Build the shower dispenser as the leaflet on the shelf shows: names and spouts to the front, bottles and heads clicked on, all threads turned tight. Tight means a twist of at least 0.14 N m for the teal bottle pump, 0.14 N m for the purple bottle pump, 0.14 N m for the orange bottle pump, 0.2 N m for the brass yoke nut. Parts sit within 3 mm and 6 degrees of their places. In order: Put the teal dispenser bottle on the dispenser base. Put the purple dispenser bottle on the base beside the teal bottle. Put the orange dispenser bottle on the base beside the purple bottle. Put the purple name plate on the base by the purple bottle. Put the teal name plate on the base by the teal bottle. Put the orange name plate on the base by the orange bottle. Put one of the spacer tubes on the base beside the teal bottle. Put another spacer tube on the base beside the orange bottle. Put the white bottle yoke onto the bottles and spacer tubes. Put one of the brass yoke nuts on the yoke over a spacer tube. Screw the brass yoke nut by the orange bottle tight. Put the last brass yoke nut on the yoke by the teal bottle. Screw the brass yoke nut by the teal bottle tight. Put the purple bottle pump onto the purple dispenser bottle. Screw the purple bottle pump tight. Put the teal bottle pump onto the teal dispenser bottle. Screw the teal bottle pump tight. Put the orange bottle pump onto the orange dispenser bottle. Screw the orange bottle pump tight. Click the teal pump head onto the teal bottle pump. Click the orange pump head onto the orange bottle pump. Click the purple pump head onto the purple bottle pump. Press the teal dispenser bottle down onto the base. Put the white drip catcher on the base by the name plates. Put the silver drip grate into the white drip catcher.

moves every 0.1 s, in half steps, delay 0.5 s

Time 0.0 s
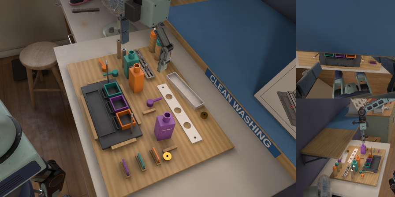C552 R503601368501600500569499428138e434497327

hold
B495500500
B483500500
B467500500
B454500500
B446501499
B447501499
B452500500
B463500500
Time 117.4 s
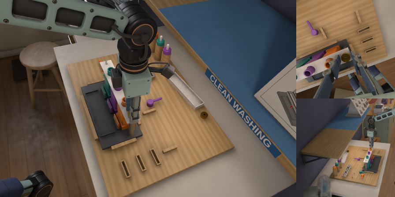C552 R498630340501600500547499412033e424532302

R500500500500390500500
R500500500500390500500
R500500500500390500500
R501500498500392500500e510502483
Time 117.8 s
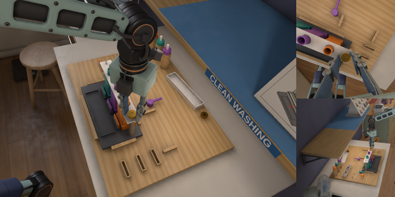C552 R498630340501600500599499484033e425532300

R501500498500406500500
R500500500500428500500
R499500502500458500500
hold
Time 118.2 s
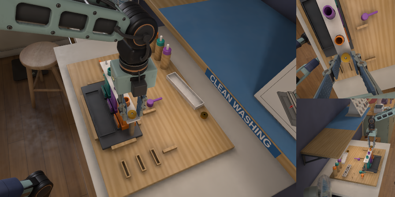C552 R498630340501600500584500554033e426532297

hold
hold
R500500500500514500483
R500500500500534500500
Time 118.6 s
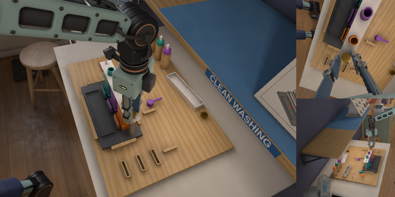C552 R498630340501600500536500593033e428533295

R500500500500566500500
R500500500500594500500
R500500500500606500500
R500500500500610500500
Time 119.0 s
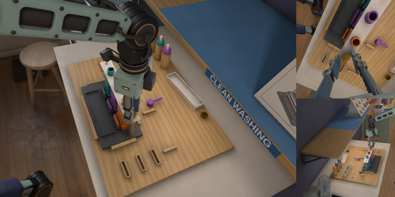C552 R498630340501600500535500594034e428533295

R500500500500610500500
R500500500500610500490
R500500500500612500500
R500500500500610500500
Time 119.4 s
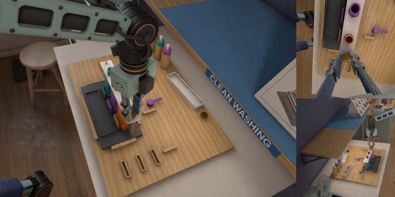C552 R498630340501600500585500553024e427533297

R500500500500612500500
R500500500500612500500
R500500500500610500500
R500500500500612500500
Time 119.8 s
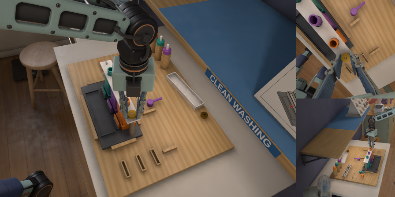C552 R498630340501600500596499473024e425532300

R500500500500612500500
R500500500500610500500
R500500500500612500500
R500500500500610500500
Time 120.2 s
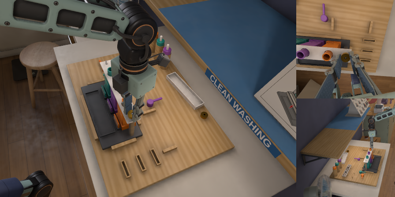C552 R498630340501600500554499416024e424532302

R500500500500610500500
R500500500500610500500
R500500500500610500500
R500500500500610500500
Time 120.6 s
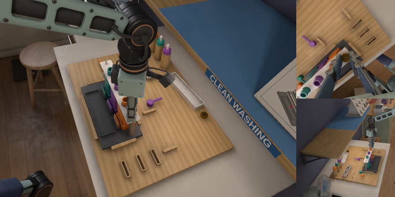C552 R498630340501600499463500407024e422532305

R500500500500610500500
R500500500500610500500
R500500500500612500500
R500500500500610500500e496502509
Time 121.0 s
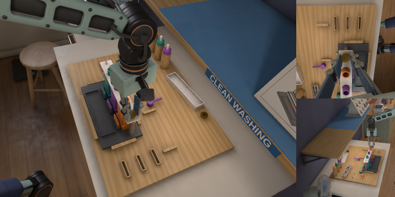C552 R498630340501600499411500455024e421533308

R500500500500596500500
R500500500500574500500
R500500500500542500500
R500500500500516500500
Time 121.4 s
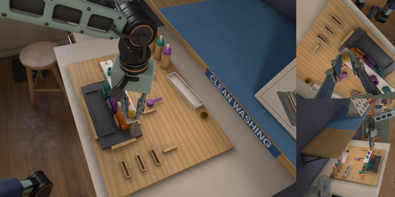C552 R498630340501600499407501536024e420533311

hold
hold
R498500499500480500510
R498500499500456500500
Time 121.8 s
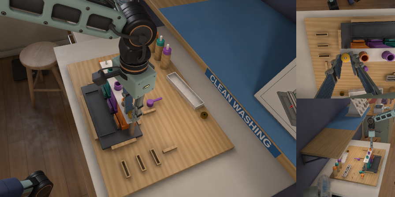C552 R498630340500600499448501585024e419534313

R500500500500424500500
R500500500500398500500
R500500500500386500500
R500500500500384500500
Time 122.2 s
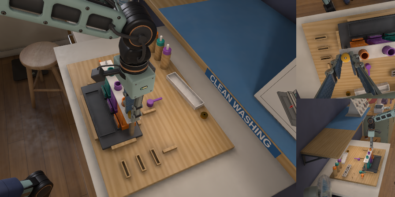C552 R498630340500600499444501583026e419534313

R500502500500384500500
R500500500500384500500
R500500500500384500500
R500500500500384500500
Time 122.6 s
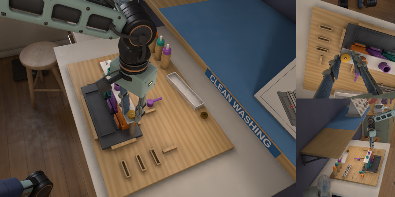C552 R498630340501600499404501528034e420533310

R500500500499384502500
R500500500499384502500
R500500500500382500500
R501500498500384500500
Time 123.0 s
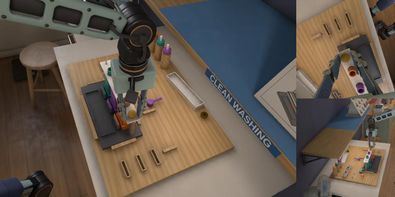C552 R498630340501600499417500444034e421533307

R500500500500384500500
R502500501500384500500
R500500500500384500500
R500500500499384502500
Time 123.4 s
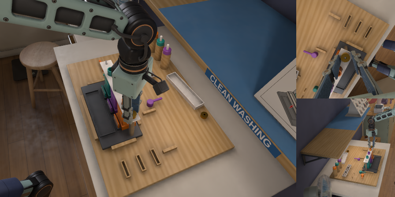C552 R498630340501600499479499402034e423532304

R500500500499384502500
R500500500500384500500
R500500500500384500500
R500500500500384500500
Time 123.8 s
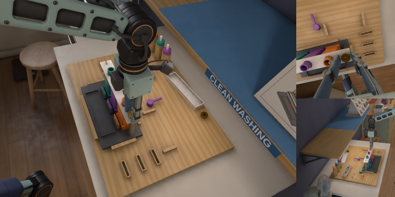C552 R498630340501600499562499422034e424532301

R500500500500384500500
R500500500500388500500
R500500500500400500500
R500500500500420500500
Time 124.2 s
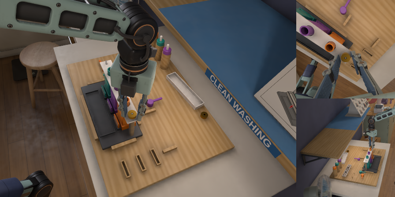C552 R498630340501600499600499497034e426532299

R500500500500454500500
hold
hold
hold
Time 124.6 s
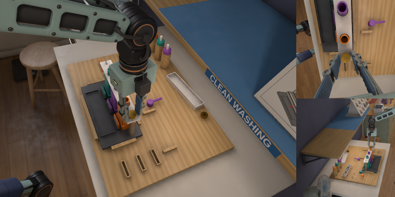C552 R498630340501600499568500573034e427533296

R500500500500514500482
R500500500500532500500
R500500500500564500500
R500500500500592500500
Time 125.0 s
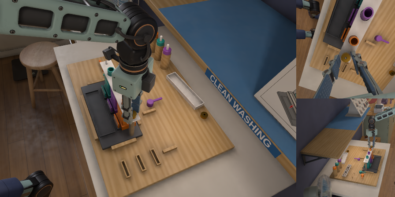C552 R498630340501600499544500590034e428533296

R500500500500606500500
R500500500500608500500
R500500500500610500500
R500500500500608500500
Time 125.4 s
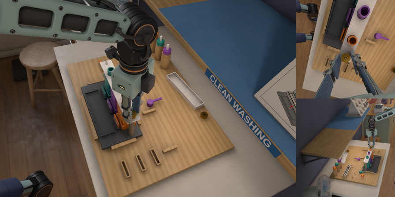C552 R498630340501600499559500581026e427533297

R498500499500608500500
R498500499500610500500
R498500499500608500500
R498500499500608500500
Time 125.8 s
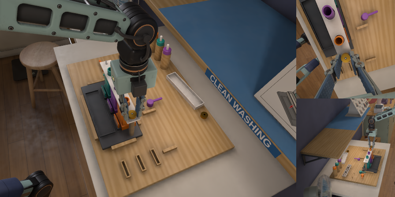C552 R498630340501600499600499505025e426533299

R498502499500608500500
R498502499500608500500
R498502499500608500500
R498502499500608500500
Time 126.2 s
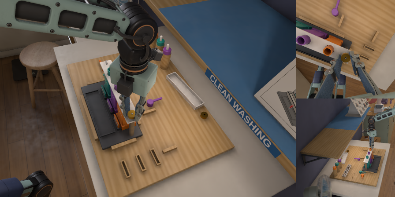C552 R498630340501600499578499438025e424532302

R498502499500608500500
R498502499500610500500
R499502502500608500500
R499502502500608500500
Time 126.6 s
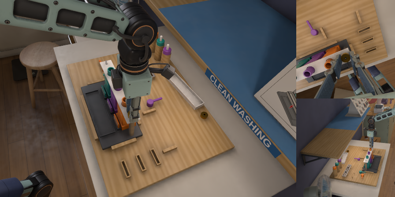C552 R498630340501600499498499400025e423532304

R499502502500608500500e497500505
R500502500500610500500
R500502500500608500500
R499502502500608500500
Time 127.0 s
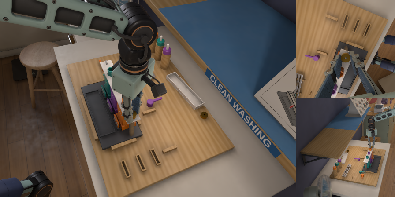C552 R498631340501600499426500433025e422533307

R499502502500608500500
R500502500500606500500
R500502500500594500500
R500502500500574500500
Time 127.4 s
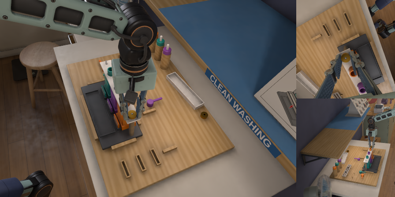C552 R498631340501600499400501508025e421533309

R500502500500542500500
hold
R500502500500502500500
hold
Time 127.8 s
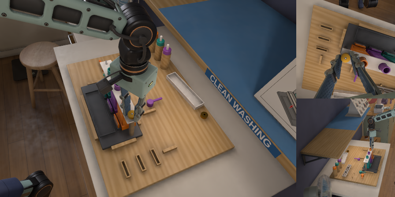C552 R498631340500600500434501575025e419533312

hold
R500502500500480500510
R500502500500458500508
R500500500500428500500
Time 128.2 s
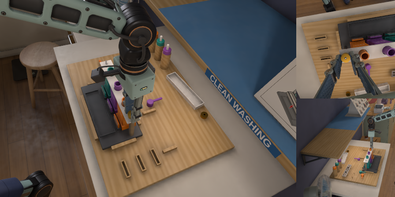C552 R498631340500600500449501586025e419534313

R500498500500402500500
R500498500500390500500
R502500501500388500500
R502500501500390500500
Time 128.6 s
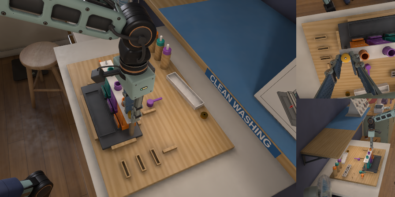C552 R498631340500600500441501581028e419533313

R501500498500390500500
R500500500500390500500
R500500500500390500500
R500500500500388500500
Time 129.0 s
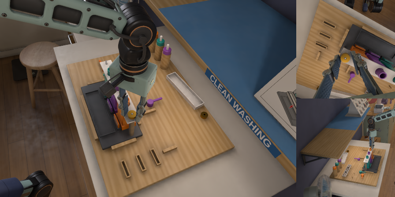C552 R498631340500600499402501521034e421533310

R500500500500388500500
R500500500499390502500
R500500500499390502500
R500500500502390501500
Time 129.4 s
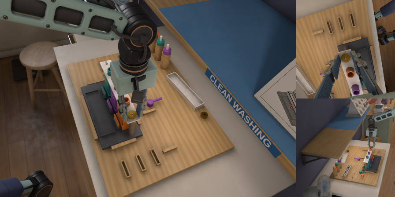C552 R498631340501600499418500443034e422533307

R500498500502388501500
R500500500500390500500
R500500500500390500500
R500500500500388500500
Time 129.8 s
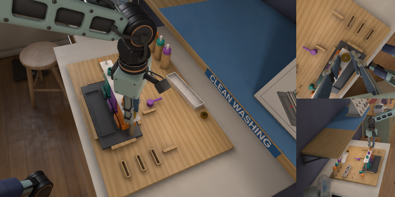C552 R498631340501600499488499401034e423533304

R500500500500390500500
R500500500500390500500
R500500500500390500500
R500500500500388500500
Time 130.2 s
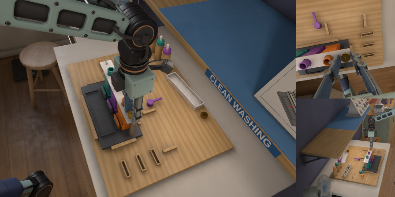C552 R498631340501600500573499432034e425532301

R500500500500392500500
R500500500500406500500
R500500500500426500500
R500500500500456500500
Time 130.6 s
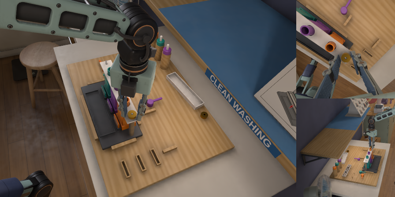C552 R498631340501600499600499498034e426532299

hold
hold
hold
R500500500500514500483
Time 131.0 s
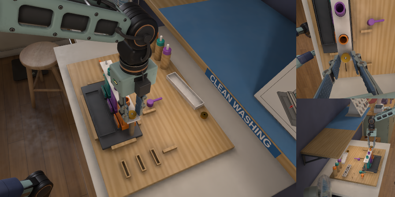C552 R498631340501600499575500567034e427533297

R500500500500534500500
R500500500500564500500
R500502500500594500500
R500502500500608500500
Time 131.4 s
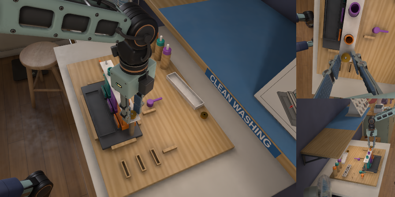C552 R498631340501600499566500575034e427533296

R500502500500610500500
R500502500500610500500
R498502499500608500500
R498502499500610500500
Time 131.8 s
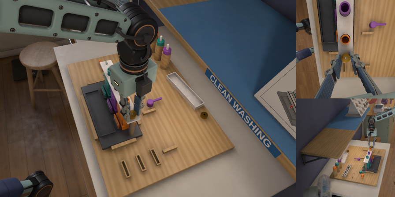C552 R498631340501600499588500548026e427533298

R498502499500612500500
R498502499500610500500
R498502499499610502500
R498502499499610502500
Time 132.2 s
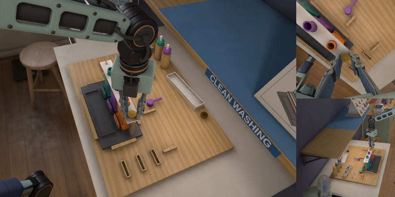C552 R498631340501600500591499459025e425532301

R498502499500610500500
R498502499500610500500
R498502499500610500500
R500502500500612500500
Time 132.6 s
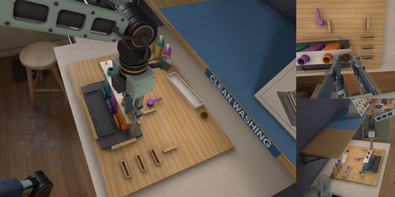C552 R498631340501600500541499409025e424532303

R499502502500608500500
R499502502500594500500
R499502502500578500500
R499502502500564500500
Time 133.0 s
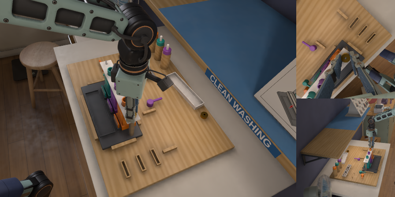C552 R498631340501600500451500413025e422532306

R499502502500554500500
R499502502500552500500
R499502502500552500500
R500502500500550500500e500500500
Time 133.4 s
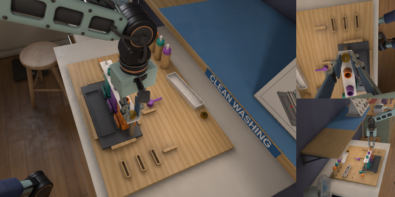C552 R498631340501600499409500460025e421533308

R500502500500548500500
R499502502500538500500
R500500500500490500500
hold
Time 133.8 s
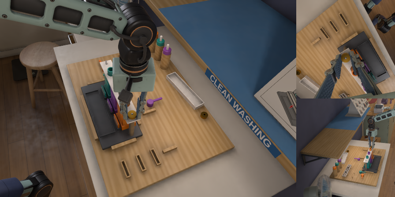C552 R498631340501600499400501500025e420533310

R500500500
hold
hold
R500500500500500500511
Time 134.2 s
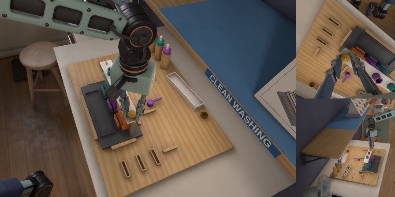C552 R498631340501600499404501527025e421533310

hold
hold
hold
R500496500
R500484500
